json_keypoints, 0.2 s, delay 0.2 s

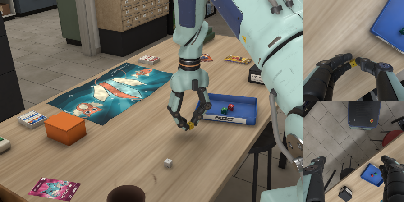R 529 -130 270, 0 0 -100, 0 100 0, 152, tips 0 -92 177, 15 90 178, -15 90 178. L 655 235 51, 0 0 -100, 11 -99 0, 8, tips 0 17 175, 15 -12 176, -15 -16 178. Camera -196 492 578, 88 -15 -46, -18 -98 -4
{"right": {"points": [528.8, -130.1, 389.9, 528.8, -216.3, 269.9, 528.8, -44.0, 269.8], "thumb": [0.0, -91.8, 176.7], "index": [15.2, 90.1, 178.2], "middle": [-15.2, 90.1, 178.2]}, "left": {"points": [654.9, 235.3, 170.9, 656.2, 221.0, 50.9, 653.1, 249.3, 50.9], "thumb": [0.0, 16.7, 175.5], "index": [15.2, -12.2, 176.0], "middle": [-15.2, -16.3, 177.9]}}

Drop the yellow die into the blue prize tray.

{"right": {"points": [528.9, -130.3, 389.8, 528.9, -216.4, 269.7, 528.9, -44.1, 269.8]}, "left": {"points": [720.4, 166.2, 186.3, 722.2, 157.2, 66.3, 717.7, 176.7, 66.4], "thumb": [0.0, 11.8, 173.4], "index": [15.2, -11.8, 175.9], "middle": [-15.2, -9.3, 175.7]}}
